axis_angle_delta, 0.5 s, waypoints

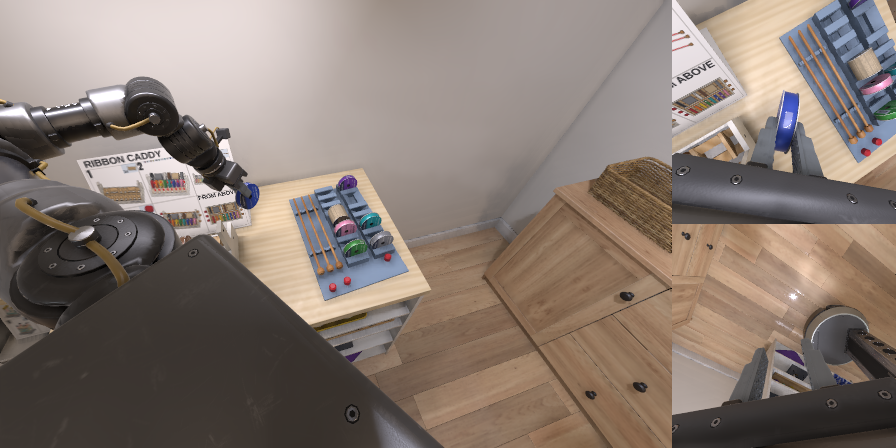R 446 -414 314, 0 0 -100, -98 -18 0, 40. L 340 578 231, 36 1 -93, 23 -97 8, 18. Base. Head 40 50. Camera 109 50 706, 49 41 -77, 64 -77 0

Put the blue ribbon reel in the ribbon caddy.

right position: 0.0 0.0 0.0
left position: -15.3 1.2 2.5; rotation: -0.09 0.31 0.95 22.6; gripper: 1.0
base: 0.0 0.0 0.0
head: -0.1 0.0
